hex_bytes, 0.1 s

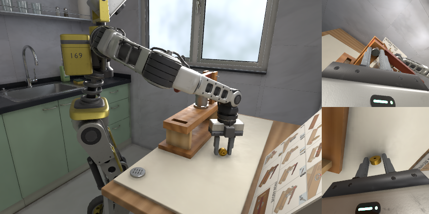R 234 393 675, -1 100 0, 100 1 5, 38. L 195 160 975, 84 1 -54, -48 -45 -75, 23. Camera 421, 0 31 95, 100 -1 0

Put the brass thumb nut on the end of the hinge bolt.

800800800800800800FED800800800800800800FFF
